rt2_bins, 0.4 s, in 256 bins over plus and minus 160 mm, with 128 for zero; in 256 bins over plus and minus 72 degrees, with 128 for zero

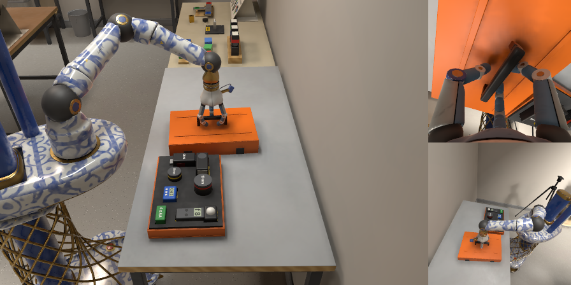R 576 23 86, 0 0 -100, -40 -91 0, 39, tips 0 -27 147, 24 14 147, -24 13 147. Base. Camera 48 -1052 916, 35 70 -62, 89 -46 -2

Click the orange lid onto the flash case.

0 128 128 125 128 128 128 245 128 137 126 118 122 124 138 123 124 128 128 128
